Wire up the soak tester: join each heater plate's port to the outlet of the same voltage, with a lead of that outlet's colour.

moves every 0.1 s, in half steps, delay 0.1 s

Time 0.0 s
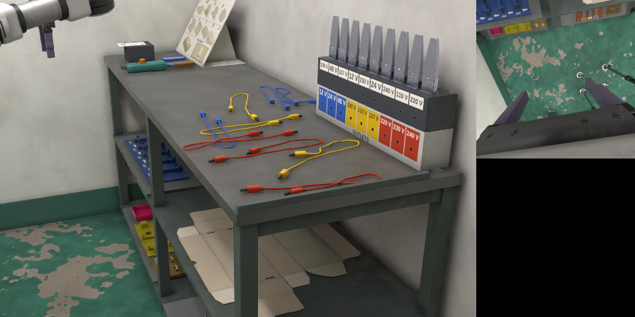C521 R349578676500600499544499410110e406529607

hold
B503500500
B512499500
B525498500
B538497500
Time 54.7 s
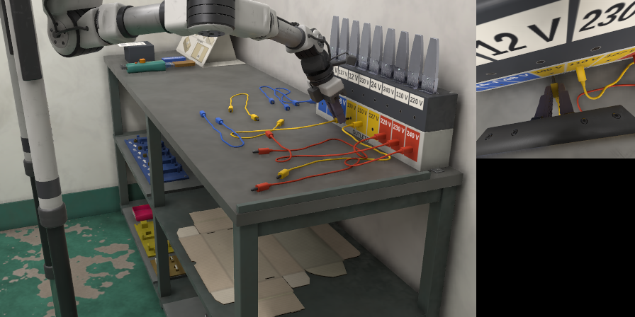C521 R562612612541590516537500407013e484530535

R511500504
R511500506
R514500507
R518500507
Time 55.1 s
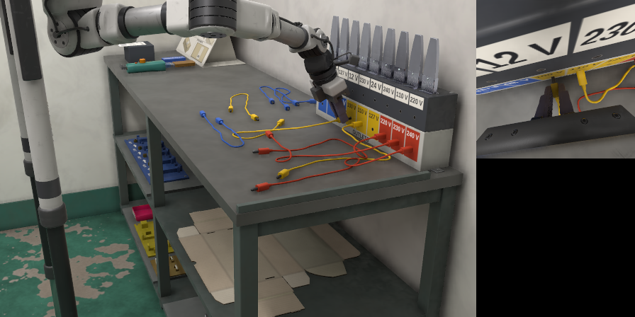C521 R563612613540590517537501407013e485532536

R521500508
R521500508
R526500510
R526502510
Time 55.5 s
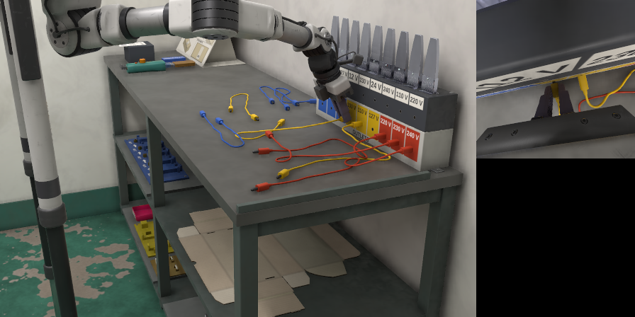C521 R565612613539591516537501407013e486533539

R524500509
hold
hold
R511502504
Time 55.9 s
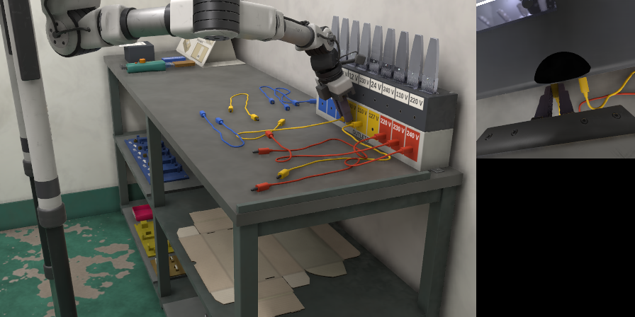C521 R566612614537591516537501407013e486534540

R500502500e493488490
R497500499e493490488
Re498500495
hold
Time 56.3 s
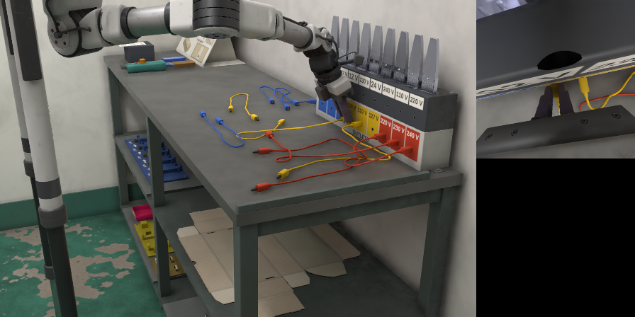C521 R566612614540590516537500407013e486532539

hold
R500500500500500500515
hold
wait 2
R497500499
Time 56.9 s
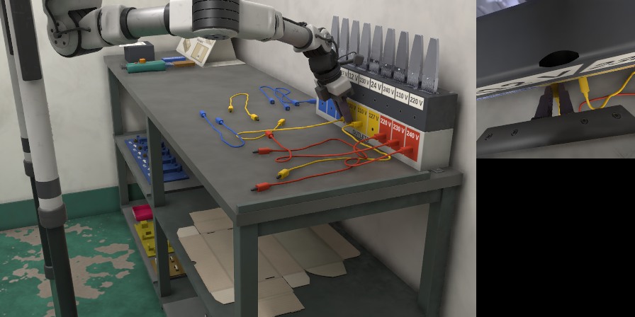C521 R566612614540590517537501407013e486533538

hold
R495490498
R485474496
R468462507500510500500e492464497
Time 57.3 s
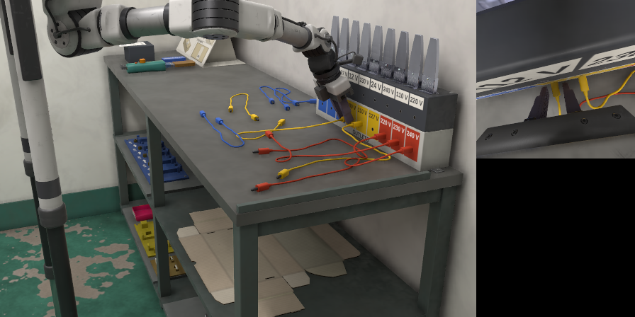C521 R565611613540590517537501407028e485532538

R454460533502530499500e498450520
R447470564500550500500e513452560
R446488587500568500500e527470597
R449498599500576500500e533488625
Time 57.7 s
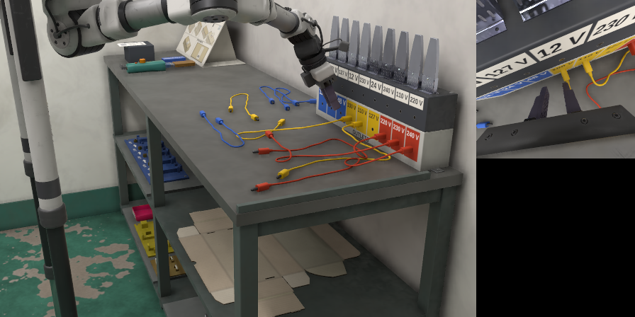C521 R557604620543590508517501402028e485523542

R451502602501580502500e530504638
R452500604501580502500e521516643
R451502602501580502500e510524646
R451504602500578500500e497532648
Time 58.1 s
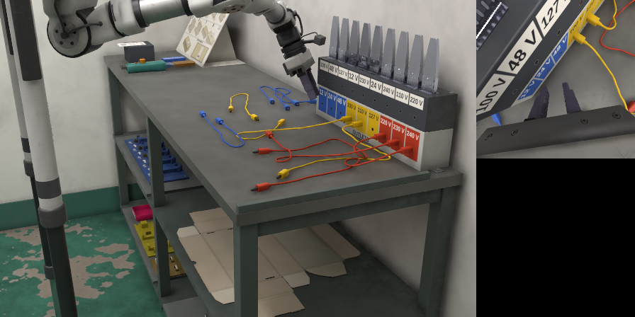C521 R546603642540590483461500408028e492523571

R451502602500578500500e485540646
R452502600502578499500e474544645
R455504592503574501500e464548636
R464512573501564502500e457550611
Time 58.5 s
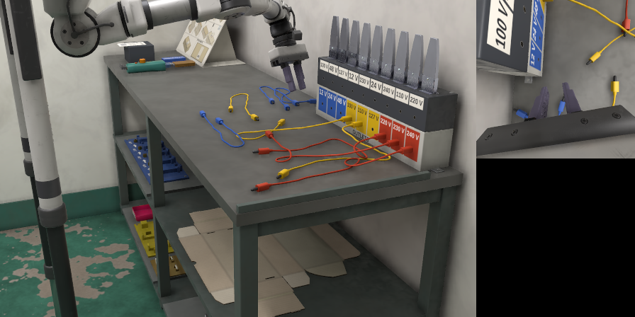C521 R536604664523590464416500446028e489531603

R474520546500548500500e464540581
R487522521499528498500
R497516499
R502510490502502499500
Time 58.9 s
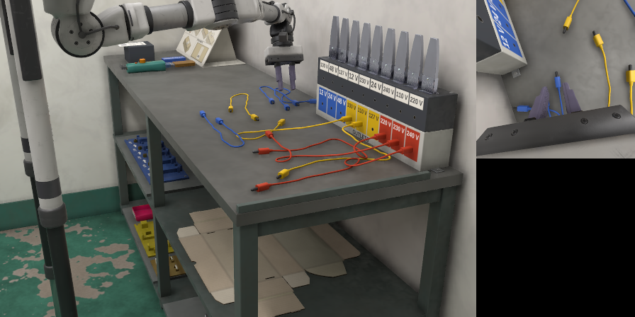C521 R530607675508590458402500480028e482540621

hold
hold
hold
hold
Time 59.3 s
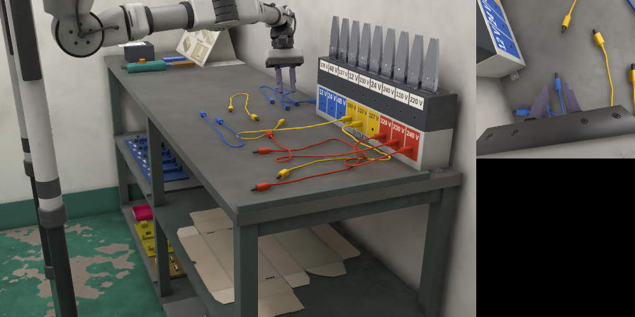C521 R530609674508590458402500481028e483540620

R499524494500504500500
R497548488500508500500
R499554487500508500500
R500544489500506500500
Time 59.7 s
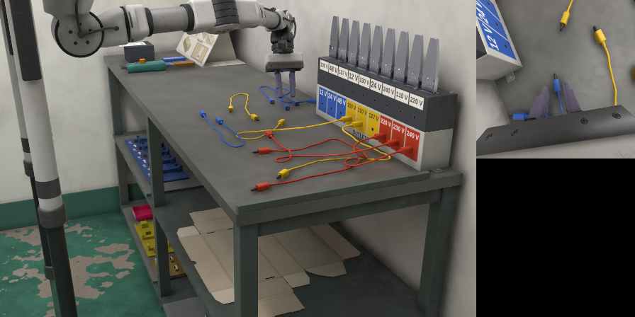C521 R529614672507590458401500483028e483543619

R501530493
R501518497
hold
hold
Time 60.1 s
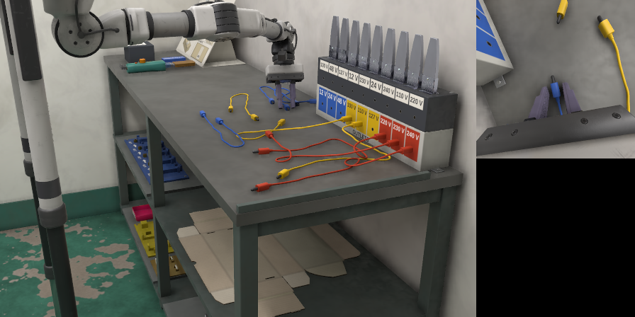C521 R530620671506590458401500486028e483547619

R500504500500500500472
hold
hold
hold
R504504498500500500500
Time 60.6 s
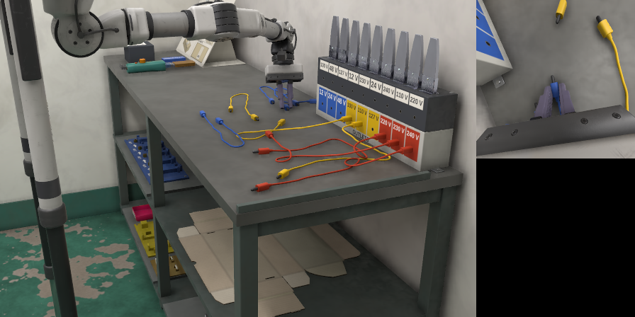C521 R529620671506590458401500486013e483547619

hold
hold
hold
hold
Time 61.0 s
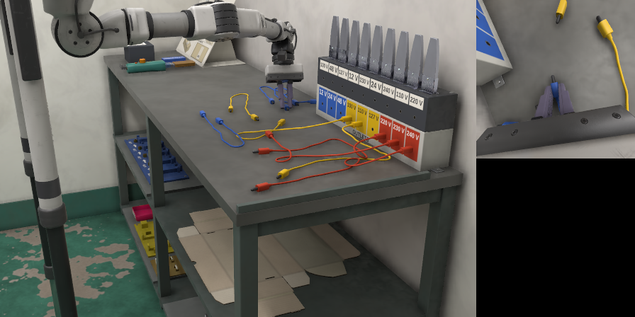C521 R529620671505590458401499486013e483547619

R503494501
R502482504500496500500
R501468506500482500500
R498460505500466500500e509456481
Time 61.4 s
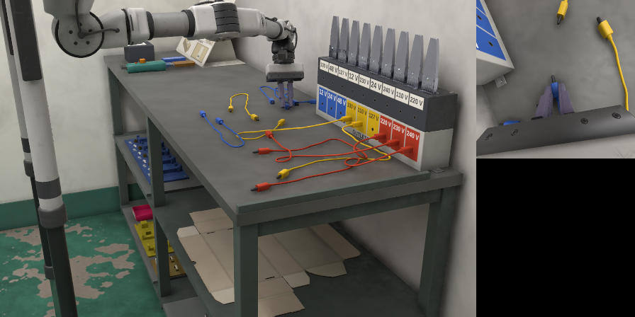C521 R530619671506590458401499485013e484546618

R499452503499448498500e515442465
R501448497499436498500
R508452479500432500500
R515466459500430500500
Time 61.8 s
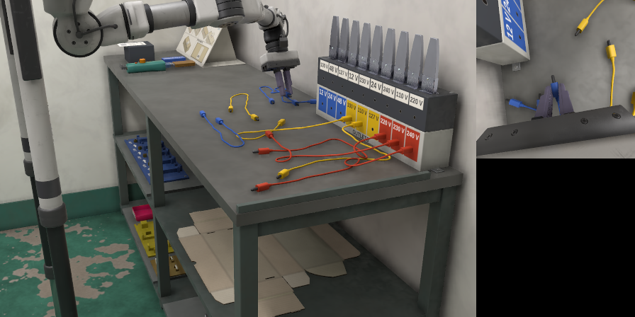C521 R529609672521590463413500451013e487535611

R520484445500430500500e522454396
R521500438498430501500e515460395
R522506436498430501500e511472390
R522508436500430500500e506480388
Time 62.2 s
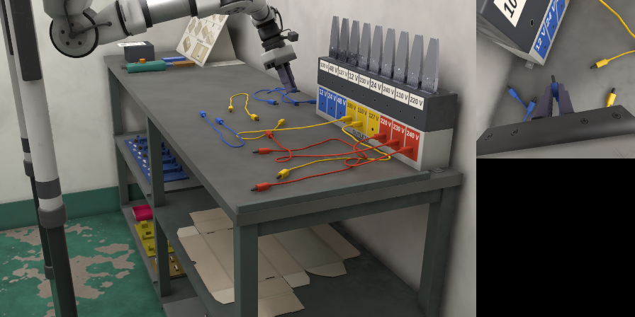C521 R533605661537590478449500414013e491525589

R524510439500430500500e499488389
R525512448500432500500e495496399
R528518464500434500500e493504420
R527524482500440500500
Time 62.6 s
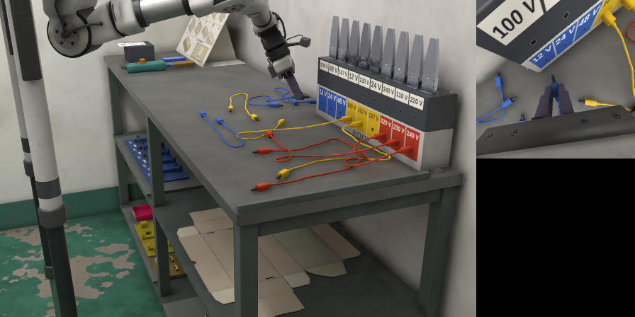C521 R538607648543590500499500400013e491523566

R524524494500452500500
R520518502500466500500
R520510506499484498500
R519506509
